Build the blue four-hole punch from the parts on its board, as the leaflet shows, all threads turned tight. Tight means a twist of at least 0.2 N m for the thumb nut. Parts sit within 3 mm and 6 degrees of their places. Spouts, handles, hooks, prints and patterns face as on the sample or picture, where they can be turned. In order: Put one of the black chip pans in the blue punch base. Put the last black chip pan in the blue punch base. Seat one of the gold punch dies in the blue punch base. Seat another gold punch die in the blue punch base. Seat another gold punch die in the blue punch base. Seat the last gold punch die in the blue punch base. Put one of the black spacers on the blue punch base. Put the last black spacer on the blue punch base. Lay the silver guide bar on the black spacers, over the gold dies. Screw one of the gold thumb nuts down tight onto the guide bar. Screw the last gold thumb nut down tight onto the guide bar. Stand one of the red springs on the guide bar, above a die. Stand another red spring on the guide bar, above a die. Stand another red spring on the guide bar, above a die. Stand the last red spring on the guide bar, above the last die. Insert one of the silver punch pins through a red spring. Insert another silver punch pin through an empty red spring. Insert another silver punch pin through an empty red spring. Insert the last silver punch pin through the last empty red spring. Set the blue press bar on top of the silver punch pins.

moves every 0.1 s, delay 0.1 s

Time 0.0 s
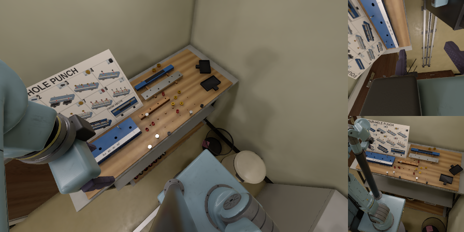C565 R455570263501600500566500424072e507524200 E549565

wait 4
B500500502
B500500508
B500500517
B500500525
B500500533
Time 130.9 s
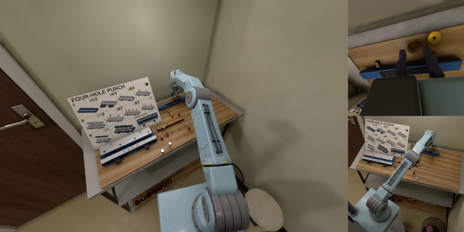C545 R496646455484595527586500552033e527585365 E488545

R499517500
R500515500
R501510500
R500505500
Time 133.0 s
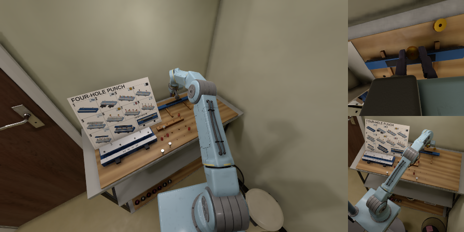C545 R494640446484595527585499553025e528574360 E488545

R491496453499497500500
R491496449500497500500
R491497448500497500500
R490497447499497500500e503468473
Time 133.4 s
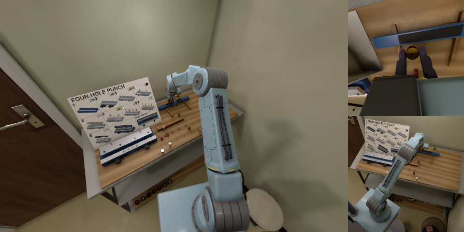C545 R490639423483595526583500556025e531552346 E488545

R488497448499497500500e501472474
R486497449499497500500
R482497451500497500500
R479497452500497500500
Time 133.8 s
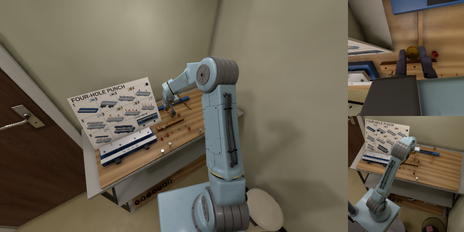C545 R484638401481595525580500560025e529541334 E488545

R474496454499497500500
R470497456499497500500
R466497459500497500500
R464497462500497500500
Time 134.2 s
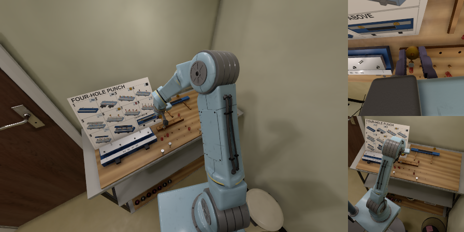C545 R473637383480595524578500563025e524535326 E488545

R461497465500497499500
R459496468500497500500
R457497469500498500500
R457497470500498500500
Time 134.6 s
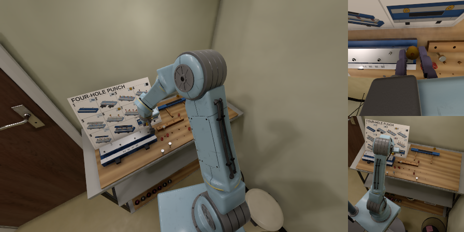C545 R456635368480595523575500566025e513533318 E488545

R456497470500497500500
R457497470500497500500
R457497470500497500500
R457497470
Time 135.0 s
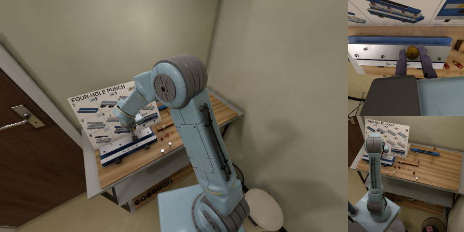C545 R437634355479595523573500569025e502534312 E488545

R458497471500498500500
R462498473500497500500
R468498477
R477499484500499501500
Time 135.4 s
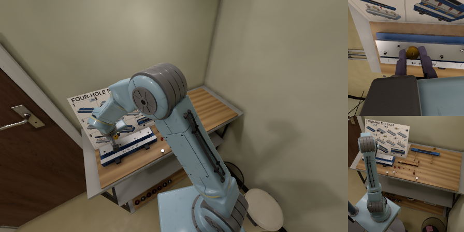C545 R419633343478595522570500571025e491536307 E488545

R486502491500499501500
R493503495
hold
hold
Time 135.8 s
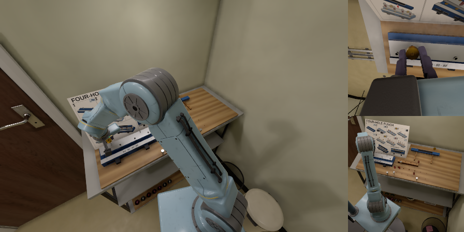C545 R414633339477595521570500572025e487538305 E488545

hold
hold
R500500500
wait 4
R500505501e499503505
R500510501
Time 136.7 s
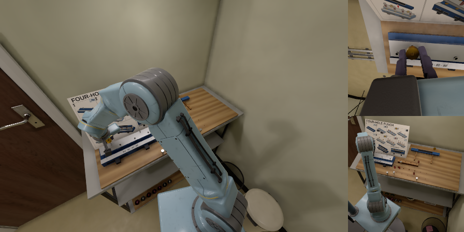C545 R414634339477595521570500572025e487538305 E488545

R500511501500500499500
R501509500
R501508500
R500506500
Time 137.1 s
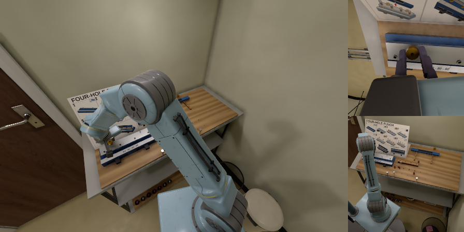C545 R414638340478595521570500572025e485540307 E488545

R500506500
R500505500
hold
hold
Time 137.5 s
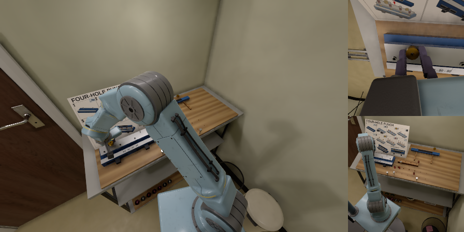C545 R414640340478595522570500572025e484541307 E488545

R499502503500521500500
R499502505500542500500
R500502506500552500500
R501502506500555500500
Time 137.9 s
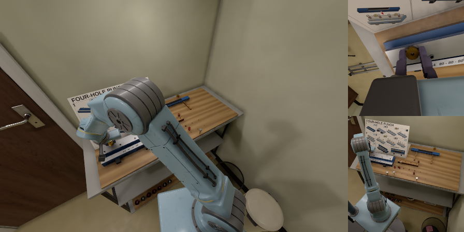C545 R414640341488595528592500539025e479542301 E488545

R503502507500558500500
R505502506500558500500
R506502505501559499500
R507502505500559499500e480523502
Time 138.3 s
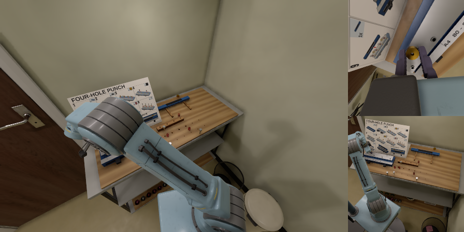C545 R415640343517595526584500446025e465551292 E488545

R508502504500558499500e484521508
R508502502501558500500
R506502501501541500500
R504502501500518499500
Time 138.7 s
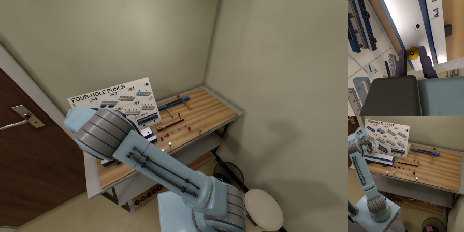C545 R417640344530595507523500403025e460559295 E488545

hold
hold
R501502502500500500510
R500501504500496500508
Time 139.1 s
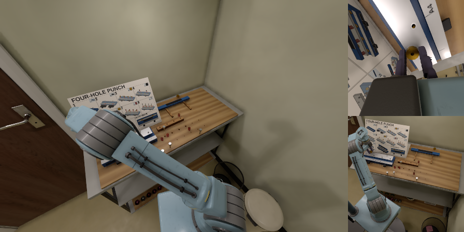C545 R417640344530595506519500402025e460559296 E488545

R497501503499476502500
R493500499497455505500
R492499496495446507500
R493500495494445506500
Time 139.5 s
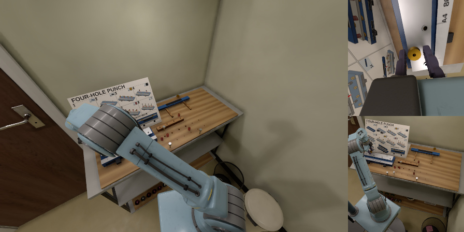C545 R415640344518597516569499428033e465554296 E488545

R495500494494444505500
R496500492493444503500
R497500492492446501500
R499500493493449500500
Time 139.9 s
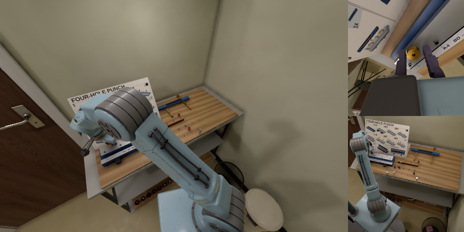C545 R413641342501599514600500494033e472548301 E488545

R502500493493450499500
R503500493494451498500
R504500494495449497500
R505500495497448496500
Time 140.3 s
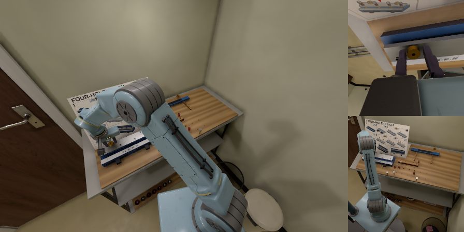C545 R414641339497600503577500564033e479547311 E488545

R506500497498446497500
R507500498499445499500
R508499499500445500500
R507499500500445501500
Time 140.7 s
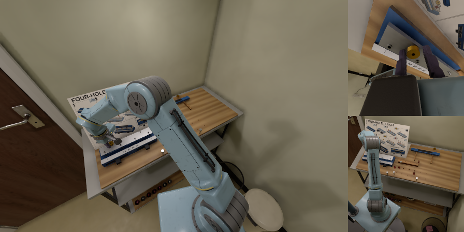C545 R417641337500600500505500600033e483549318 E488545

R507500502500445501500
R506500504500447500500
R505500505500447500500e512507518
R504500506500448500500
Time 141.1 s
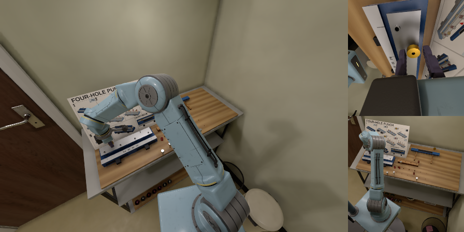C545 R419641338500600500430500572033e488549324 E488545

R504500507500449501500
R502500506500448501500
R501501507500450500500
R499500504500467500500
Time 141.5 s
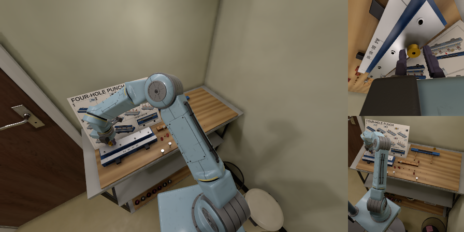C545 R421640341500600500400500501033e492552331 E488545

R497500501500487500467
hold
R498500500
hold
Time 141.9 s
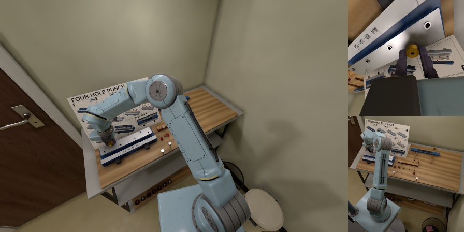C545 R420640342500600500402500480025e492554333 E488545

hold
hold
R500500500500502500500
R500500498500517500500
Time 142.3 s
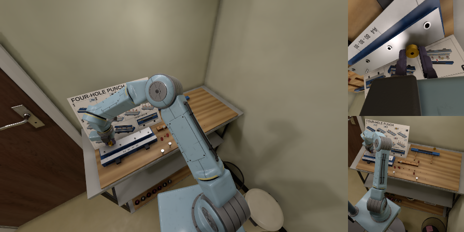C545 R420640342500600500402500481025e492554333 E488545

R500500496500537500500
R499500495500548500500
R498500495500551500500
R497500495500552500500
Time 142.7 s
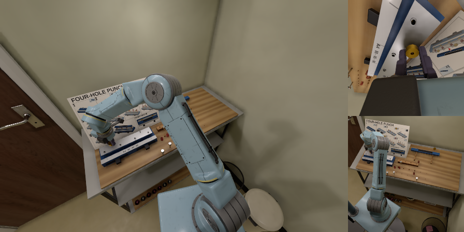C545 R420640340500600500411500546025e490551328 E488545

R496501496500551500500
R495501497499552499500
R494501498499553499500e490499490
R493501499500554500500
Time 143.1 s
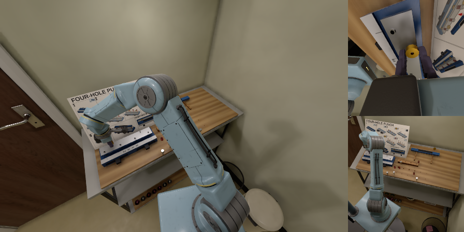C545 R418640338500600500470500595025e486549322 E488545

R493501501500555500500
R493501502500555499500
R494501503500556499500
R494501505500557500500
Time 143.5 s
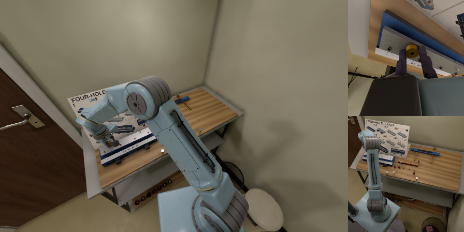C545 R416640338500600500542500591025e482548317 E488545

R495501506500557500500
R497502507500558500500
R498502507500557500500
R500502508500557499500
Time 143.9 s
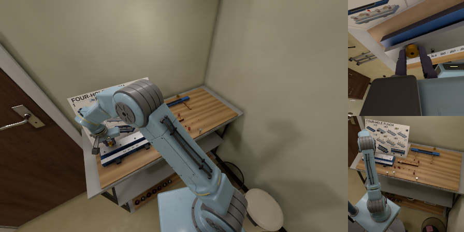C545 R414640340500600500596500527025e478548311 E488545

R501502508500558499500
R503502507500558499500
R504502507500557499500
R506502506500557499500
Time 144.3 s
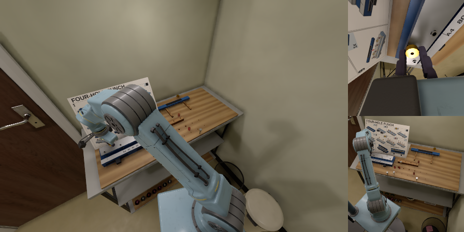C545 R414640343499600500576500435025e473549304 E488545

R507502505500558499500
R507502503500557499500e493501488
R508502501500557499500
R508502500500556499500
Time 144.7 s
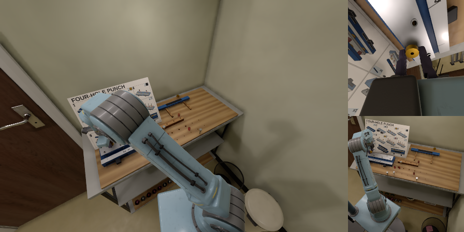C545 R416640344499600500511500401025e470549299 E488545

R506502499500536499500
R503502499500513499500
hold
hold
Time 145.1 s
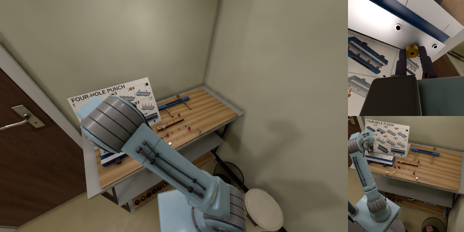C545 R417640344499600500467500406025e468550295 E488545

R502502501499499499510
R502502503499495499508
R499501503500476499500
R494500501500456500500
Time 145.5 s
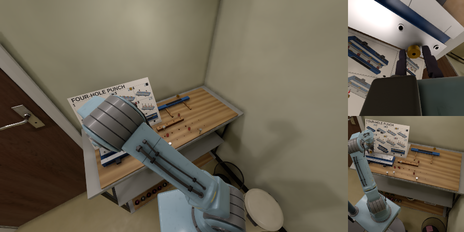C545 R418641345500600500474500403033e468550296 E488545

R493500500500446500500
R494501499499444500500
R494500497499445500500
R494500495500445500500
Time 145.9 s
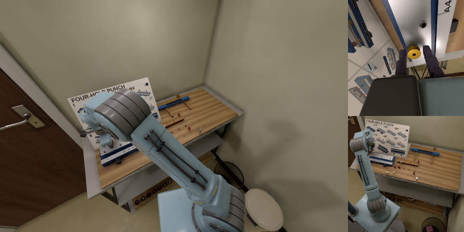C545 R415641344500600500552500414033e471550302 E488545

R495500494500444500500
R497500493500444500500
R498500494499445500500
R500500493499445500500
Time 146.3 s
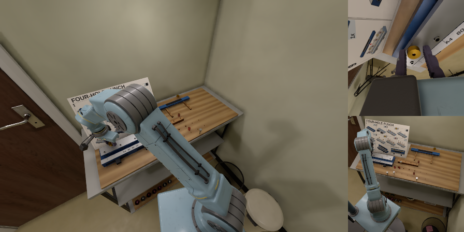C545 R413641341500600500600500493033e475550309 E488545

R502500493500445501500
R503500493500445501500
R504500494500444500500
R505500495500445500500
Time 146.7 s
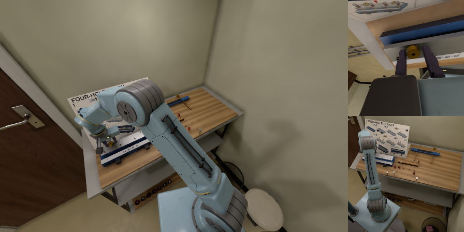C545 R414641338500600500572500570033e479549314 E488545

R506499496500444501500
R507500498500445501500
R507500499500445500500
R507500500500445500500
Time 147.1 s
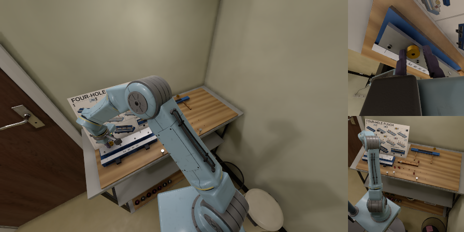C545 R417641337500600500506500600033e483549318 E488545

R507500502500445501500e514504518
R507500504500447501500
R506500505500447500500
R504500505500447500500
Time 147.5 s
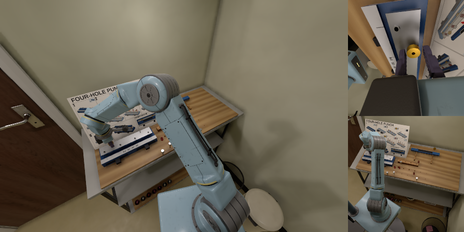C545 R420641338500600500431500572033e488550325 E488545

R503500507500448501500
R502500507500449501500
R500500507500449500500
R499500507500449500500e506512516
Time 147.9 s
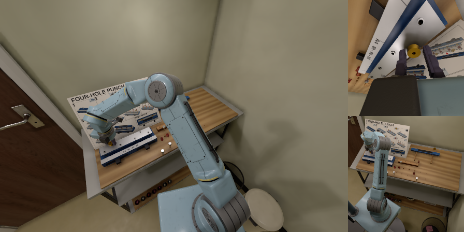C545 R421641341500600500400500502033e492553331 E488545

R498501505500459500500e505512516
R498500502500480501500
R497500499500495500467
R499500499500500500500
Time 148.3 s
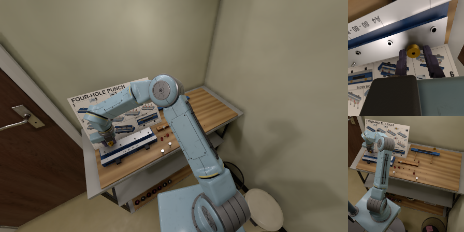C545 R420641342500600500410500455033e494557337 E488545

hold
hold
hold
hold
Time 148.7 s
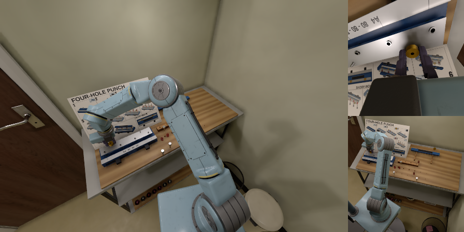C545 R420641342500600500410500456025e493557337 E488545

R501500499500510500500e497495492
R501500497500530500500
R501500495500545499500e493489484
R500500495500550499500e493489484
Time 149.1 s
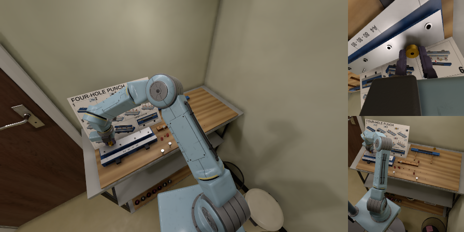C545 R420641341500600500400500493025e491554332 E488545

R499501495500551499500e493491485
R498501495500551499500
R497501496500552499500
R496501497499553499500
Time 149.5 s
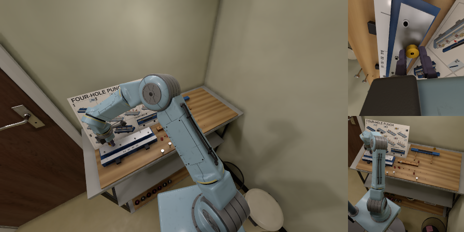C545 R419641339500600500418500558025e489551327 E488545

R495501497499553499500
R494501498500554499500
R493501500500555499500
R493501501499556499500
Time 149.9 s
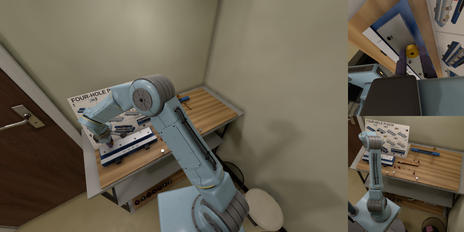C545 R417641338500600500486500599025e485549321 E488545

R493501502500556499500
R494501504500556499500
R495501505500555500500
R496501506500555500500
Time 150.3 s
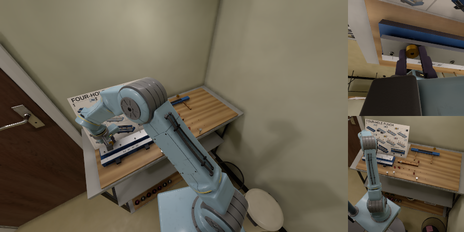C545 R415641338500600500565500576025e480548314 E488545

R497501507500556499500
R498501507500556499500
R500501508500556499500
R501501507500555499500
